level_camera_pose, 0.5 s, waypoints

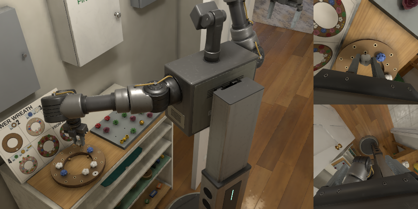R 524 545 1264, -10 99 -4, 61 3 -79, 110. L -429 1105 1107, 0 100 0, 96 0 -29, 33. Base. Camera 2031, -2 62 79, 100 3 0
R631636566490599496561503421110 L393776527500600500596500471033 B500500500

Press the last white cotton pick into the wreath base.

L393779527500600500596500471000
